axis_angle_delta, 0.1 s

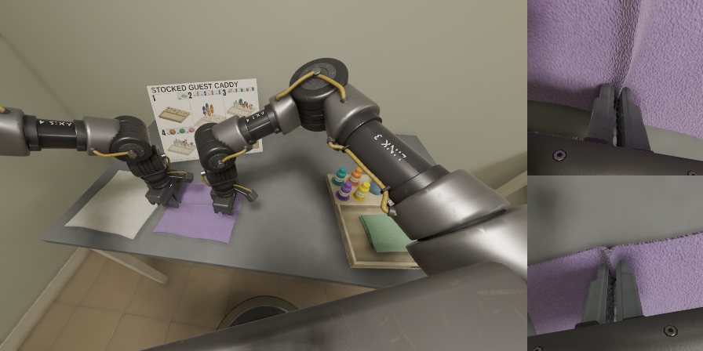R 455 30 16, 0 0 -100, -94 34 0, 5. L 523 216 16, 1 0 -100, -94 34 -1, 5. Base. Head -11 49. Camera 126 -16 554, 65 -13 -75, -20 -98 0

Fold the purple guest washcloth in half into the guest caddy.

right position: 0.0 -0.1 -0.3; rotation: -0.74 0.67 -0.09 0.3; gripper: 0.0
left position: -0.1 0.1 -0.4; rotation: 0.20 0.98 0.00 0.5; gripper: 0.0
base: 0.0 0.0 0.0
